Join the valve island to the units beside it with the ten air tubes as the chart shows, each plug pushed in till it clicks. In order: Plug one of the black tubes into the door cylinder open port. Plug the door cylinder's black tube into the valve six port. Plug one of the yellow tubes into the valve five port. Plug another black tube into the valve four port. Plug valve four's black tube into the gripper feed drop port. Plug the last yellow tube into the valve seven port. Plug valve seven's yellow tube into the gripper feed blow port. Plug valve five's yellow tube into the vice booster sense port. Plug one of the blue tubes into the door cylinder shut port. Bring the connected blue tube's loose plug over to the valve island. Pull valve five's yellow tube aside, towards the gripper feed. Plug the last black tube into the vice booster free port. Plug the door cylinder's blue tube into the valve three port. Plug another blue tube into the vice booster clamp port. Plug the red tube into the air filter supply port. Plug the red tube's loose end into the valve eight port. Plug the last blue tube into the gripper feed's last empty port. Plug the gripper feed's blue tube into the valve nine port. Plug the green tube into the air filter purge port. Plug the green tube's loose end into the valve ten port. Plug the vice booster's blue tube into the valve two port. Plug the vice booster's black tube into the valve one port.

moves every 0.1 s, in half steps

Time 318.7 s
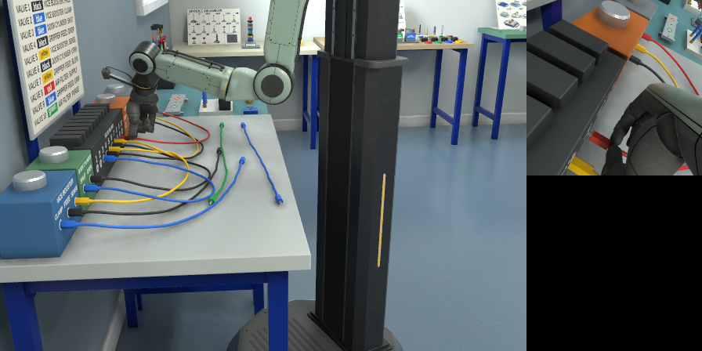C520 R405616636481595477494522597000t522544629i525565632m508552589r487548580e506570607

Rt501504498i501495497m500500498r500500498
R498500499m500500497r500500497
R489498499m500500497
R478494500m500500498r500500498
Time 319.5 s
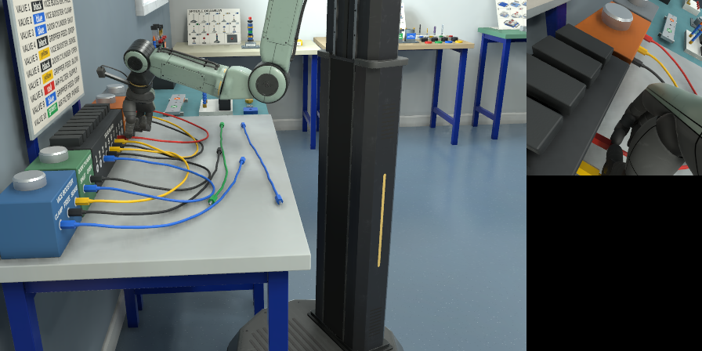C520 R403615635482596477496523597000t522546629i525566632m508553586r487549576e502569607

R466490505
R466496510m500500499
R468500506t500504498
R473504500i502494496r500501499
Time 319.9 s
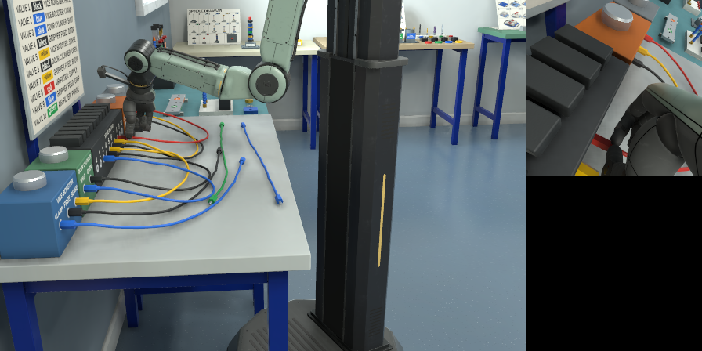C520 R403615636482596477495523597000t522545629i525565632m508552585r487549576e502569608

R487504498t501506497i502493496m500500499
R504502497
R506500496
Rt501508496i501492495m500500499r500500499
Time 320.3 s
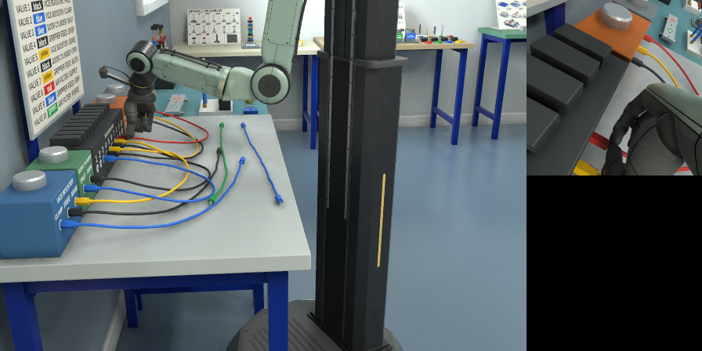C520 R404615635481595477495522597000t523544629i526565631m508552584r487549575e505570607

Ri501491495m500500498r500500498
Rt501509496i501490495
hold
Rt500505497i500495496m500500501r500500501
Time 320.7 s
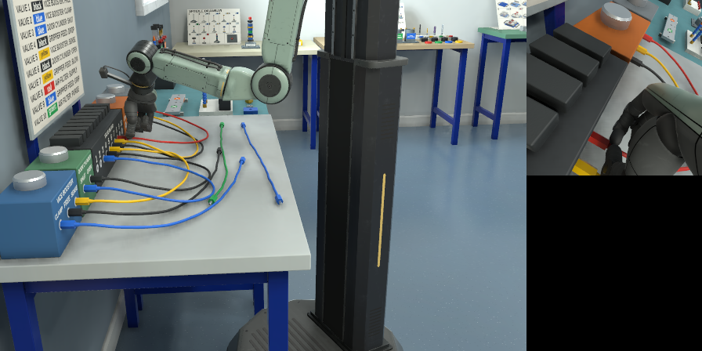C520 R404615635481595477495522597000t523545629i526564632m508552582r487549573e505570607

Rt500499499i499503498m500500505r500499504
Rt499495500i498509499m500500507r500499506
Rt499493501i498510500
Rt500494501
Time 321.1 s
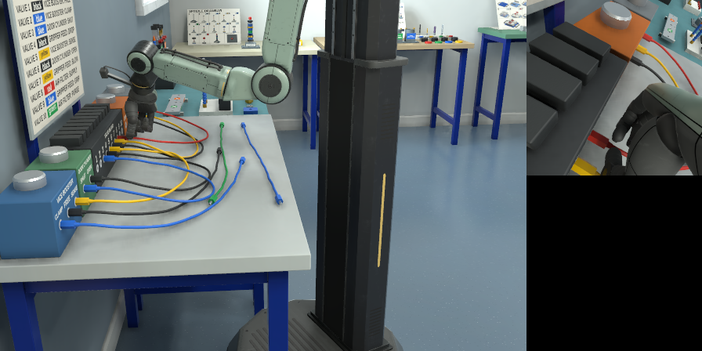C520 R405615635481595477495522597004t522540629i524573631m508552589r487548579e505570607

Rt500498500
hold
R502498501i500499500
R511482505
R521464513500504500500
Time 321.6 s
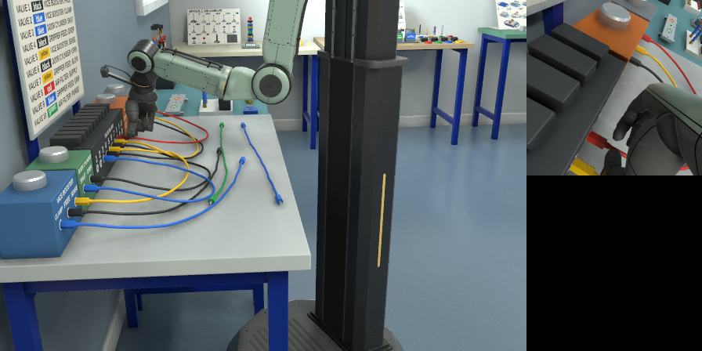C520 R405614636481595477495522597005t522539629i524574631m508552589r487548580e506570607

R537456523502514501500
R553458533504526500500t500498500i500502500
R562472541504532500500t500496500i500504500
R565486549504536500500
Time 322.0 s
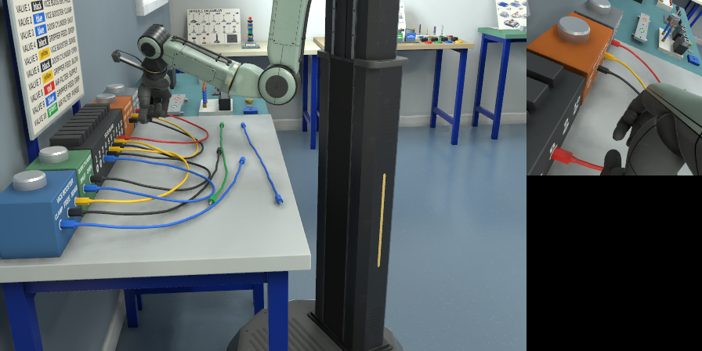C520 R415605643477596483511520597008t522537629i524575631m508552589r487548580e511570607

R567494554507536499500
R566496556507536499500
R567500554505536498500
R564500555506536496500
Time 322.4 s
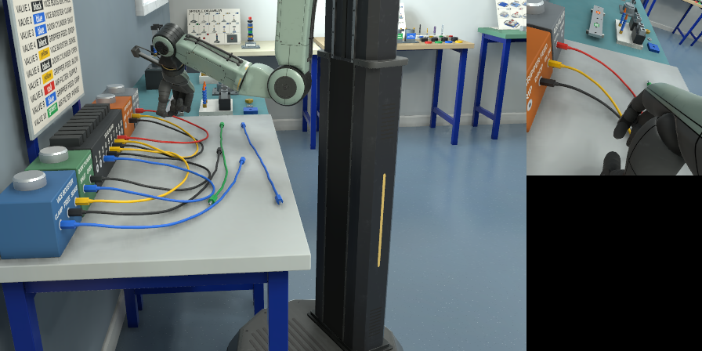C520 R430604655473596493536517592011t522535629i524578631m508552589r487548580e517571606

R564500555506536496500
R564502555506536496500
R563502557508536497500
R565502558506536496500
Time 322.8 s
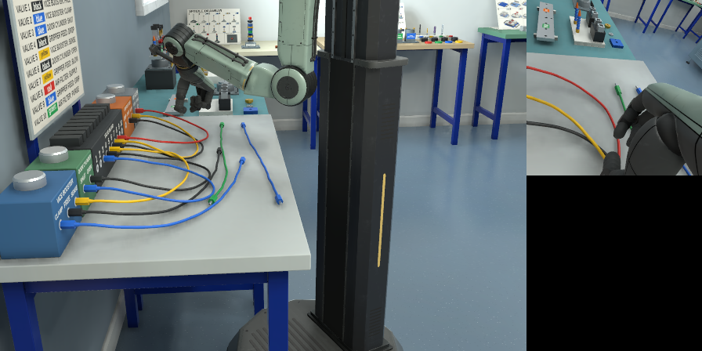C520 R444604668474596504560513579011t522535629i524578631m508552589r487548580e519571605

R566500556507536495500
R564500555507538495500
R563502557505538494500
R563502557504536496500
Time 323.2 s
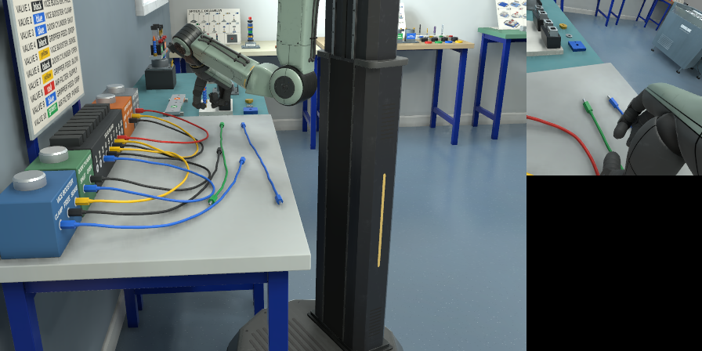C520 R458604680479597514579508560011t522535629i524578631m508552589r487548580e518571606

R563502557505536494500
R563506557505536494500
R561510556505536494500
R560516555505536494500
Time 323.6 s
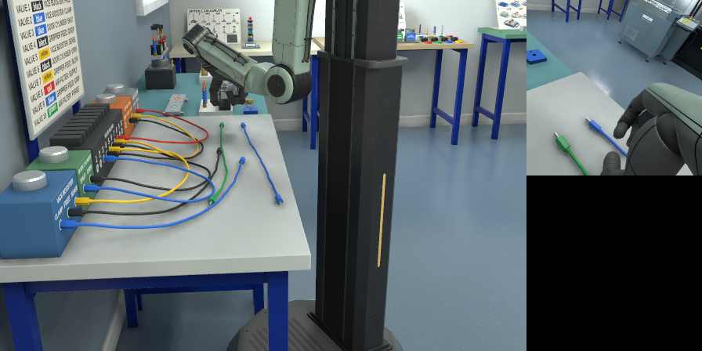C520 R470605691486597521591505541011t522535629i524578631m508552589r487548580e515571609

R552528549504534493500
R543538540503530495500
R529542526502520496500
R517540515504510497500
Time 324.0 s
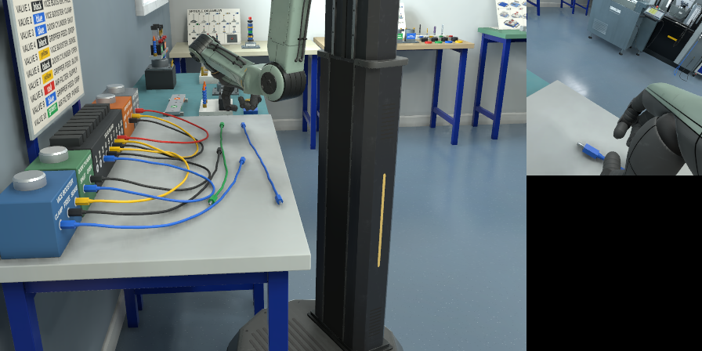C520 R482613702495597525598501517011t522535629i524578631m508552589r487548580e512570614

R509526505
hold
R500500500500500500500
hold
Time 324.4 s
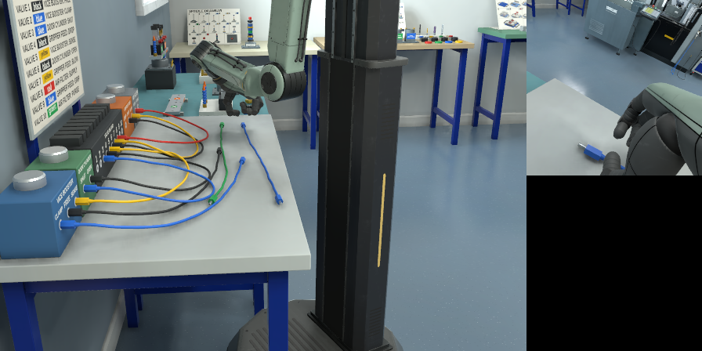C520 R483616702496596526599500516011t522535629i524578631m508552589r487548580e512570614

hold
hold
R498518508500502500500
R497536519500504500500
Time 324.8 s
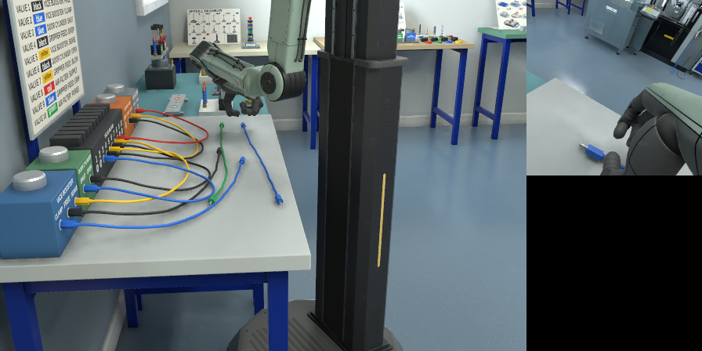C520 R483618703496596526599500515011t522535629i524578631m508552589r487548580e511570615

R499542520500504500500
R499538515500504500500
R499528506
R500520500
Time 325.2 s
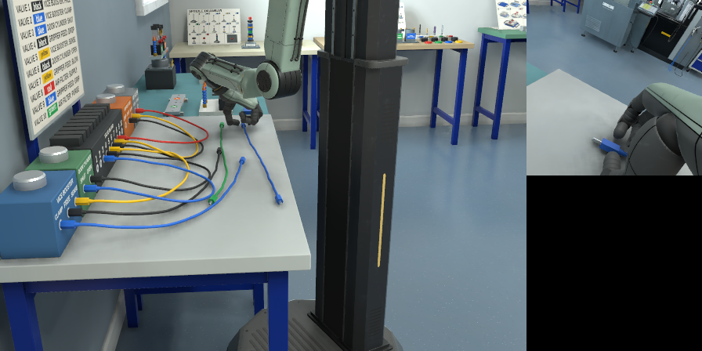C520 R482626707497597526599500512011t522535629i524578631m508552589r487548580e509570618

hold
hold
R500500500
Rt500502500i500498500
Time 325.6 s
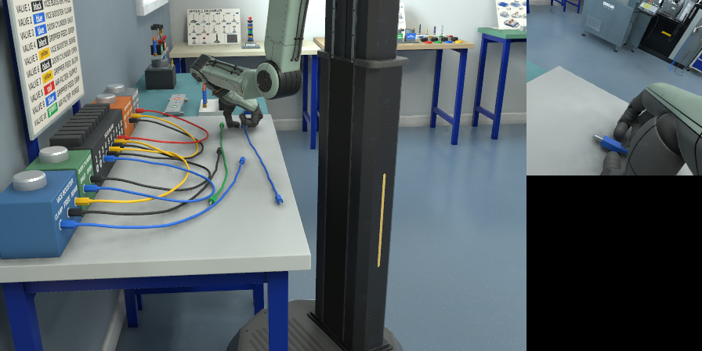C520 R482627706497597526599500513011t522535629i524578631m508552589r487548580e509570618

Rt500505500i500495500
Ri500495500
Ri500494500
Ri501494500
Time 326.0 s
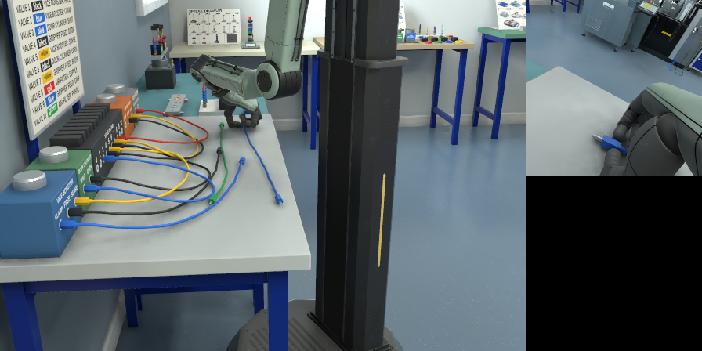C520 R482627706497597526599500513004t522539629i524573631m508552589r487548580e509570618

Rt500501500i501494500
Rt500497500i500499499
Rt500500499i500498498m500500499r500500499
R500498500t501502498m500500496r500500497
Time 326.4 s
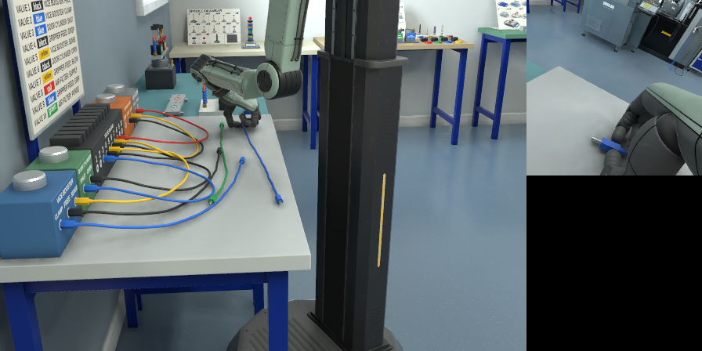C520 R482627706497597526599500513004t522538629i524569631m508552589r487548579e509570617

R500484500t501502498i501497498r500500496
R500466500t501503499i501496499m500500496
R500454500t500503499m500500496r500500497
R500450500m500500496r500500497
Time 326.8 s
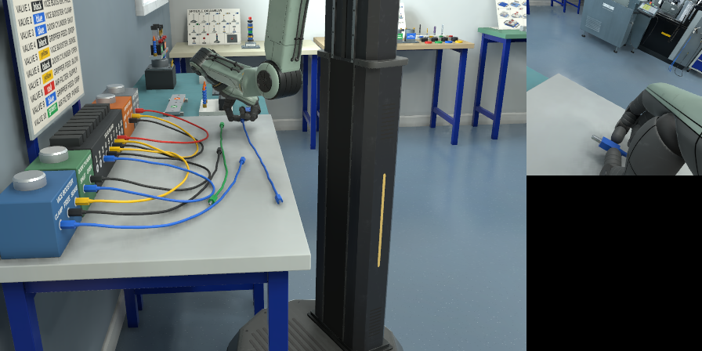C520 R482621706497597526599500513001t523540628i525567630m508553584r487549575e509570617

R500468500m500500496r500500497
R500488500t500504499i500496498m500500496r500501497
Rt500503499i500497498r500501497
Rt500502500i500498499m500501498
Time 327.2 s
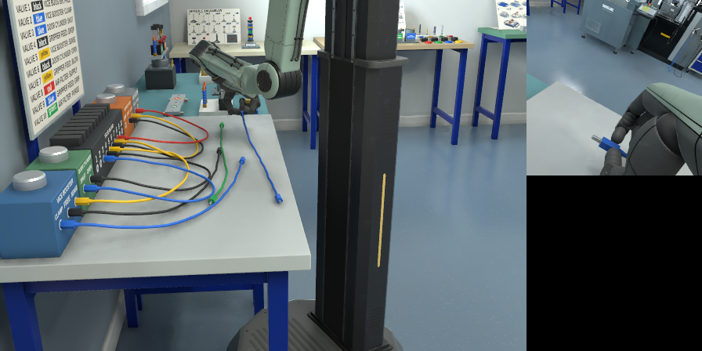C520 R482617706497597526599500513001t523540628i525567630m508553580r487549572e509570618

Rm500501500r500501499
R498496499500498500500t500503499i501497498m500500502r500501501
R491480495500492500500t500506497i501494497m500500501
R481462488498484499500t501509496i502491495m500500499r500500499
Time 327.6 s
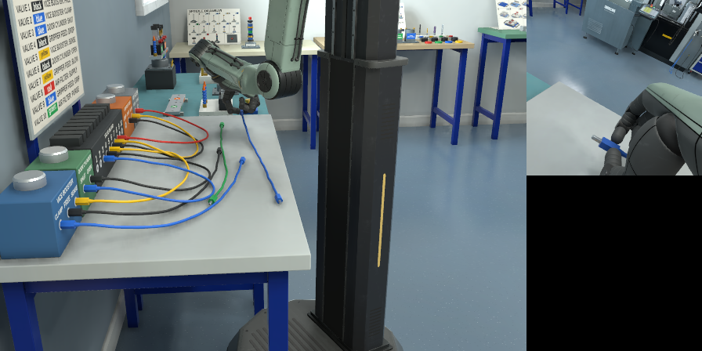C520 R481615706496597526599500515001t523540628i525567630m508553580r487550571e509570617

R467456481498474499500m500501497r500501498
R456462476497466501500t501511496i502490495r500501497
R451472473497462501500t501511495i502489494m500500498
R447480471498462499500t501512495i502488494
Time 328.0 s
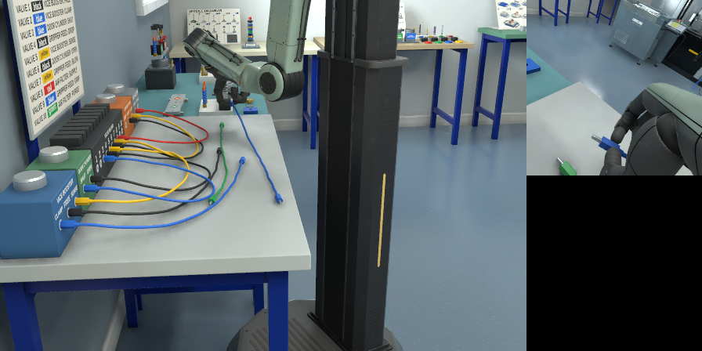C520 R473606701491597523592500538001t523541629i525567631m508554577r487551568e511570613

R444488469498462499500t501513494i502487493
R442492468497462501500m500500501r500500501
R444496469497462501500t501514493i501486491m500500502r500499501
R444496469497462501500
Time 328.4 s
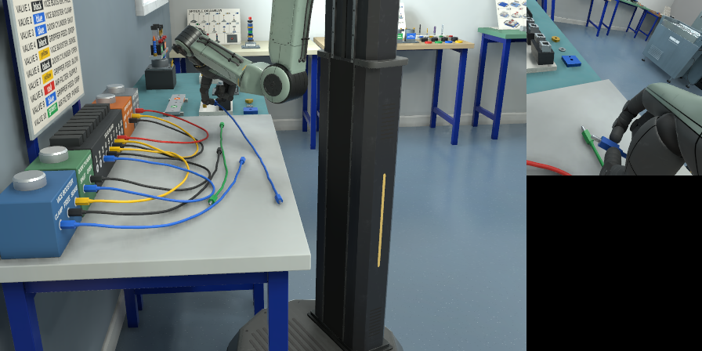C520 R460604694486597518578500563000t523541629i527567631m508554577r487551569e513570610

R444498469498462499500t501515493i501485491
R444500469498464499500t501515492i500485490
R444502469497464501500
R444500469497462501500t502517491i503484489
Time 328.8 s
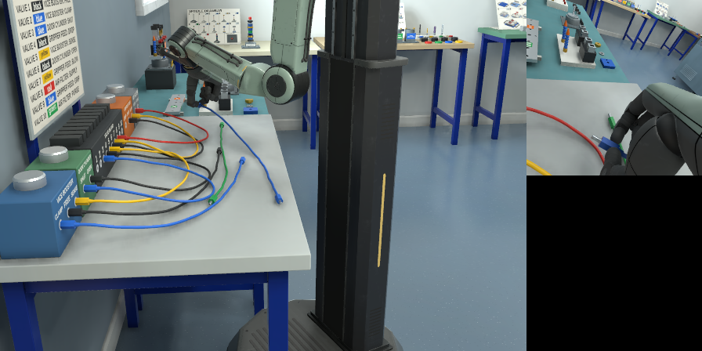C520 R449604688483598513560500580000t523541629i525567631m508554578r487551569e514571609

R442500468498462499500
R441502470498462499500i502483489m500500499
R443506471498462499500t502518490r500501499
R443510471498462499500i502482488
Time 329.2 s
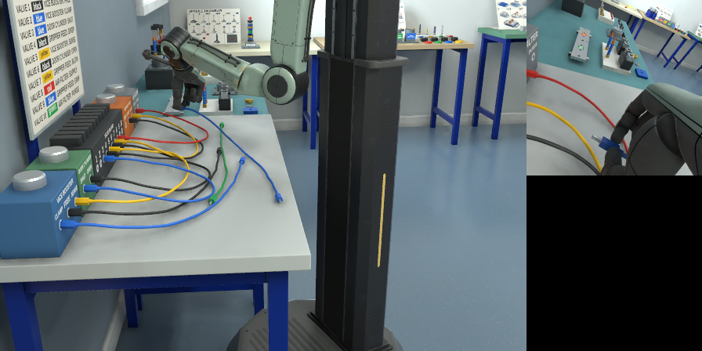C520 R434605680482598506531500595000t523541629i524567631m508554578r487551569e513571608

R442512473498462499500
R443516476498462499500t502520489i504481487m500500499
R447522480498464499500
R454526484498470499500
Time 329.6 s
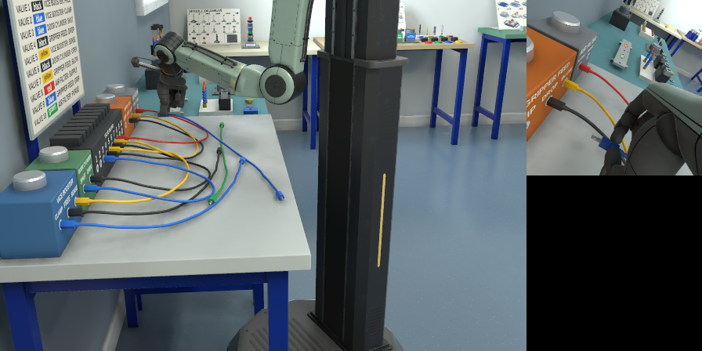C520 R422609674483599500503501600000t523541629i525567631m508554577r487551568e512570609

R462532487499482502500
R471534492499492502500
R484522496
hold
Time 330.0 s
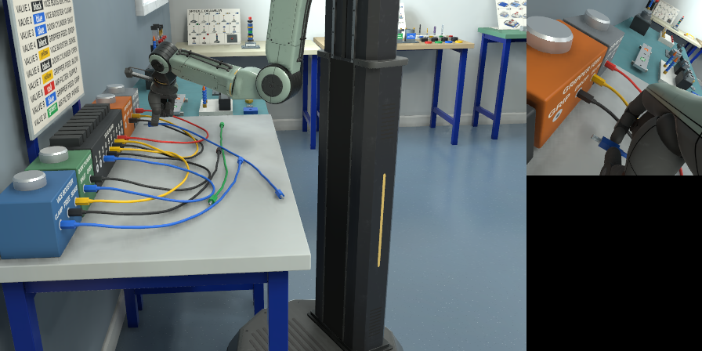C520 R415615672484599498494502600000t523541629i525567631m508554577r487551568e509570609

R500500500t502518490i503482488m500501499r500500499
Rt501514493i502486491m500501498r499501498
Rt501510495i502490493m500501498
Rt501509496i500490494
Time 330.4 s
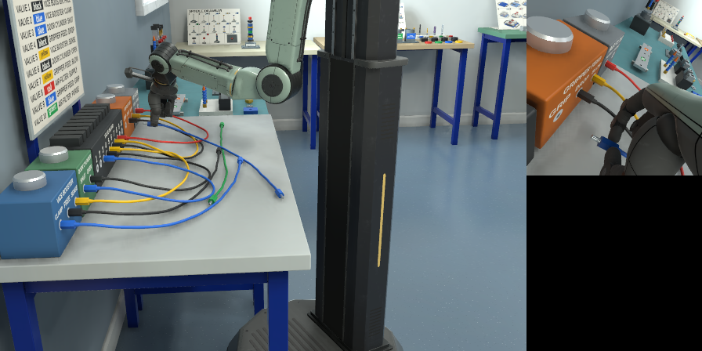C520 R415615672483599497494502600001t523541629i529566631m508555575r486552567e509570609

hold
Rm500499501r500500501
hold
R497500501
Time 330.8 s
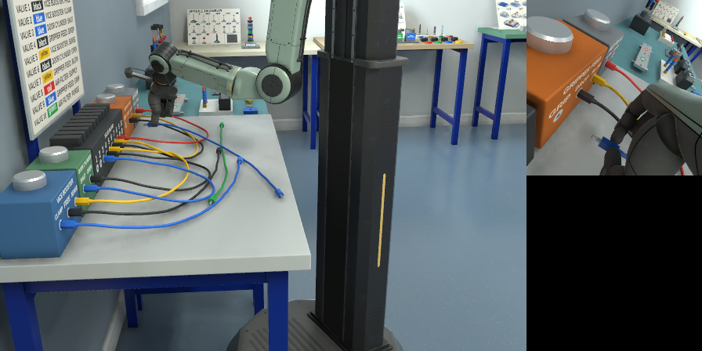C520 R415615672483599497494502600001t523540629i525567631m508554575r486552567e509570609

R478500500
R455498500500498500500
R448498501
R455500500501498498500
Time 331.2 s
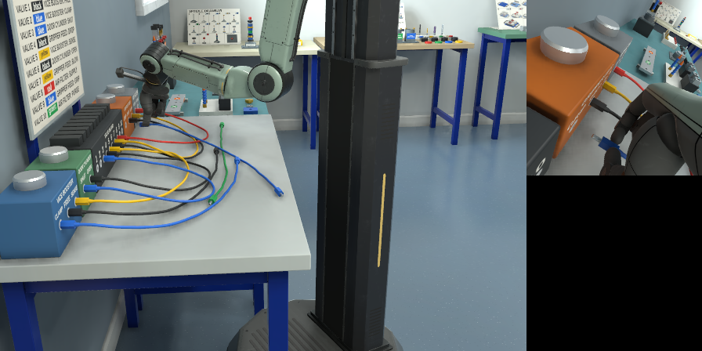C520 R408615672483599497494502600001t523541629i525567631m508554576r486552567e503569612

R476500499t501512494i502489493
R494498499t501510495i502491494
R500498500
hold
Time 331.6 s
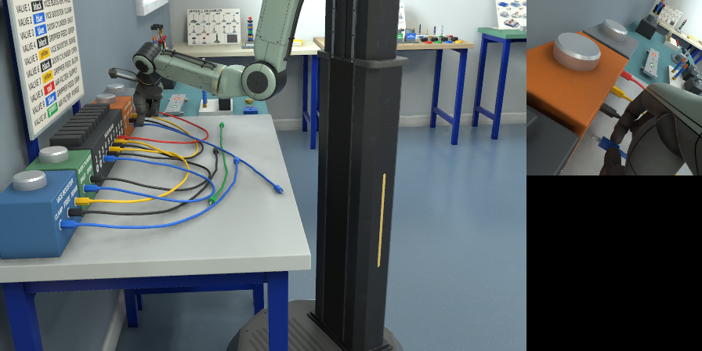C520 R404615672484599498493501600001t523541629i525567631m508554576r486552567e500569613

hold
R494500499i501490494
R487500498
R485500499
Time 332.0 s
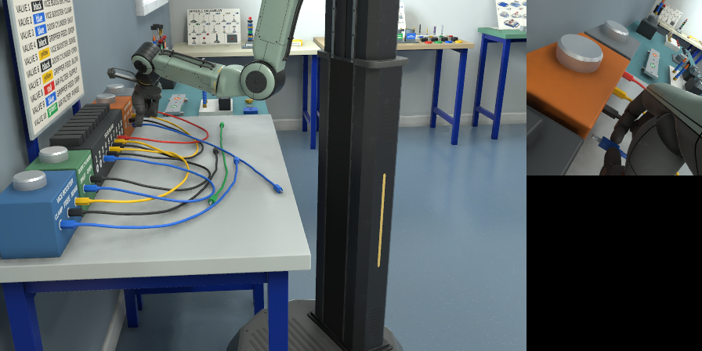C520 R403615672484599498493501600001t523540629i525567631m508554576r486552567e499568613

R487500498
R487500498
R485500499
Rt502513494i502488493
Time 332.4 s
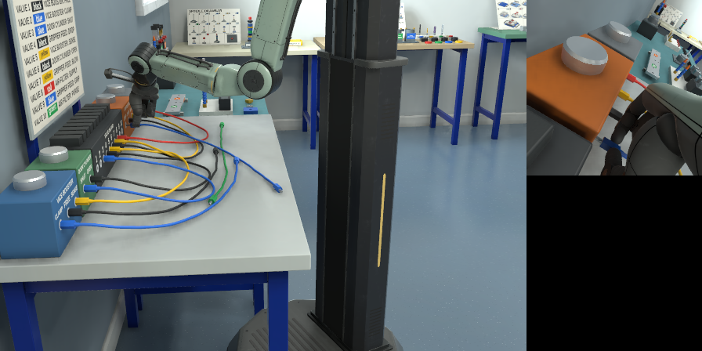C520 R401615672484599498493501600001t522540629i525567631m508554576r486552567e497568613

Rt503515493i503486491
R492500498t503517492i503484490
Rt504519490i504482488
Rt504520489i504481487
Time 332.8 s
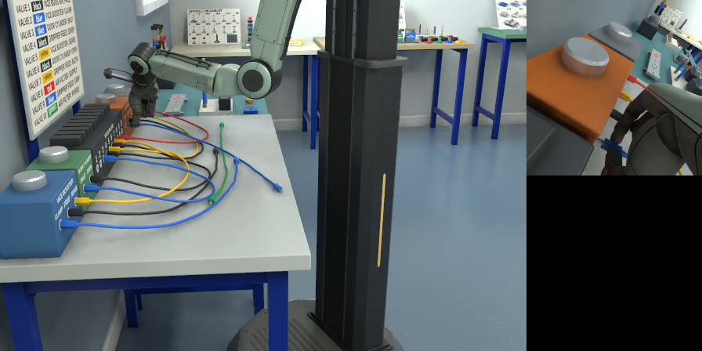C520 R401615672484599498494501600000t522541629i526567631m508554576r486552567e497568614

Rt504520489
R494500499
R505500498
R514500498
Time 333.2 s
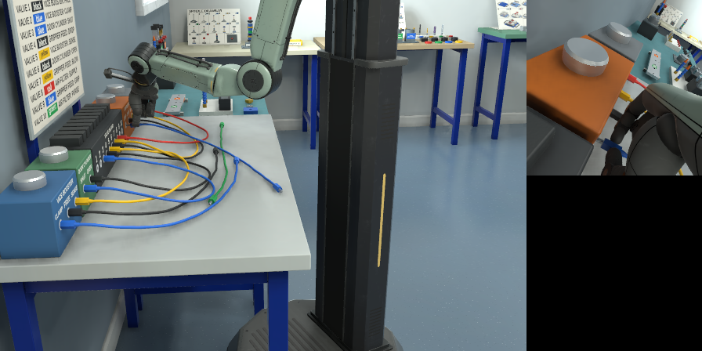C520 R401615671484599498493501600000t522541629i525567631m508554576r486552567e497568613

R515500501t503519490i503482488
Rt503514492i502486491m500501499r500500499
Rt503510495i502490494
Rt502509495i500491494
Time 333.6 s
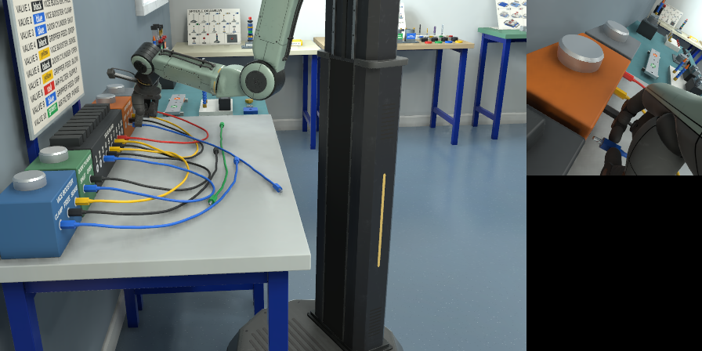C520 R403615672484599498493501600001t522541629i528566631m508555575r486552567e499568613

Ri498490494
Rt502510495m500499501
Ri502491495r501499501
hold
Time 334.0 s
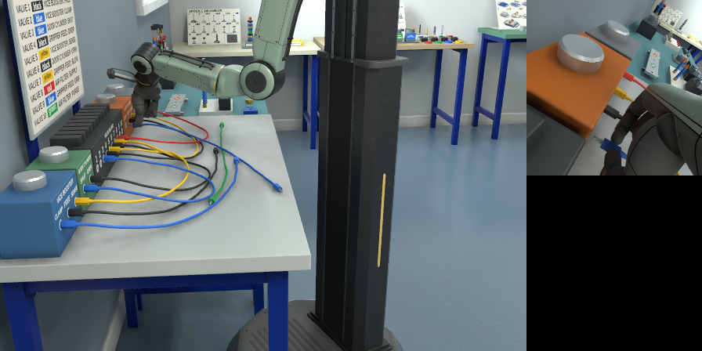C520 R403615672484599498493501600001t522540629i525566631m508554575r486552567e499568613

hold
R496498498
R493496496
R490496497
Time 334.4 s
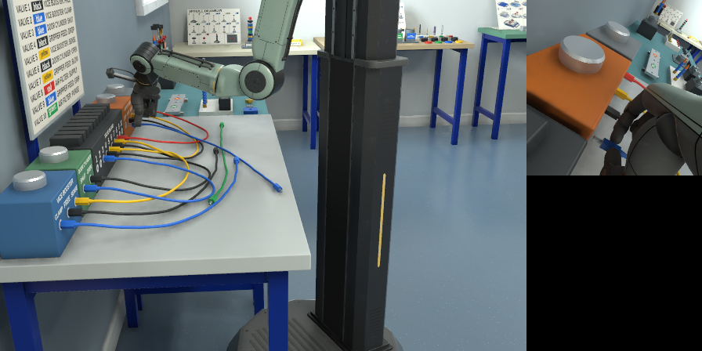C520 R402615671484599498493501600001t523540629i526566631m508554576r487551567e498568613

R487498498
R487500500
R487500500
R485498499t503512494i501489493
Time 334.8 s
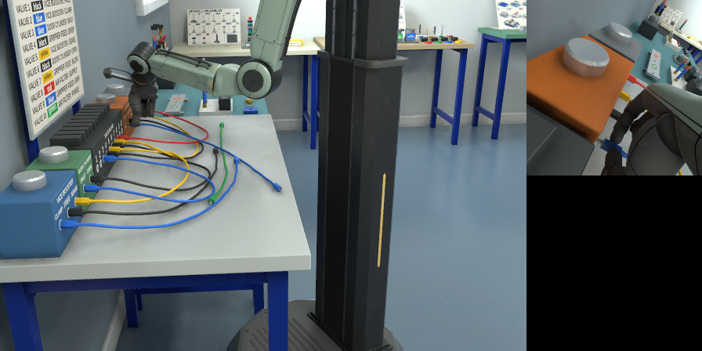C520 R401615671484599498493501600001t521540629i526567631m508554576r487551567e496568614

Rt504514493i501487492
Rt504516492i502485491
Rt505518491i504484490
Rt505521489i504481487
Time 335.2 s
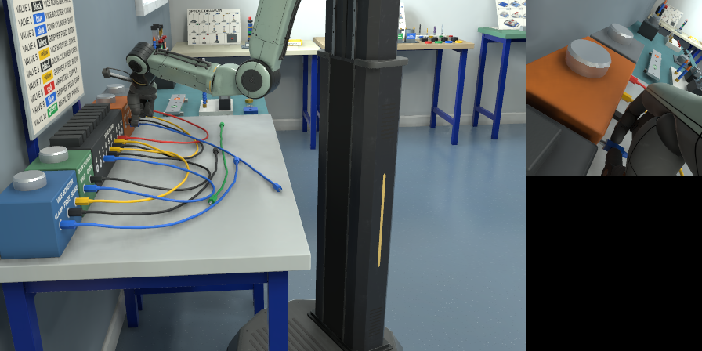C520 R400615671484599498493501600000t521541629i525567631m508554576r487551567e496568614

hold
hold
R503498499
R520498501
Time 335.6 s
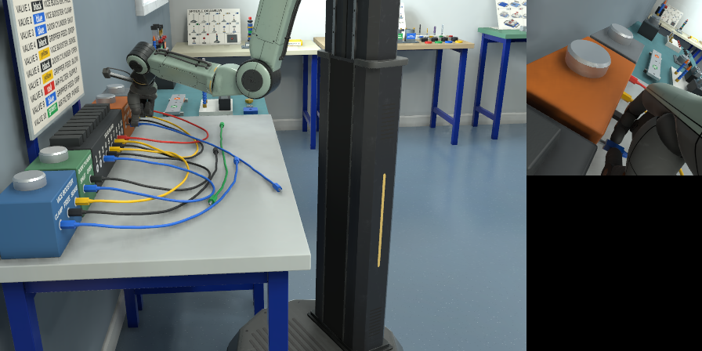C520 R400614671484599498493501600000t522541629i525567631m508554576r487551567e496568613

R538500504
R550500503t504516492i503484490
R551500501t504512494i502488493m500501498r499501499
R544500502t503509495i501491494m500501499
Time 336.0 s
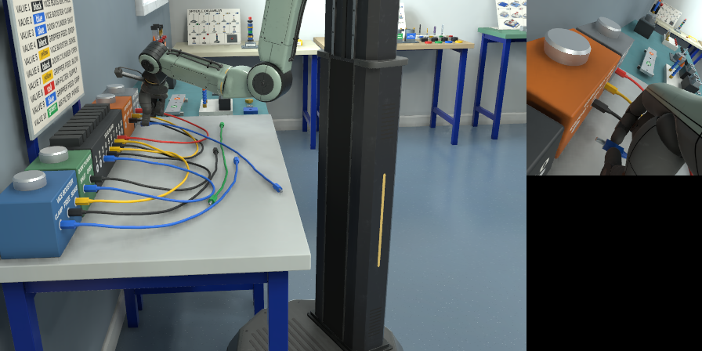C520 R410614671484599498493501600000t523541629i525567631m508554575r486552567e505570611

R526500502
R511500501m500500501
Ri502491495r500500501
hold
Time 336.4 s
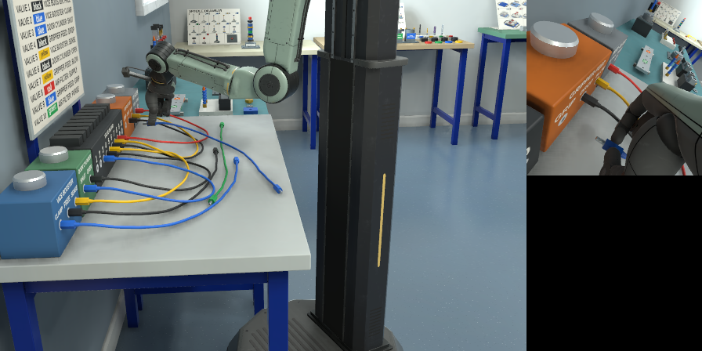C520 R413614672484599498493501600001t523540629i525566631m508555575r486552567e508570610

hold
R483502498500498500500
R459504497499496502500
R449502499499496502500
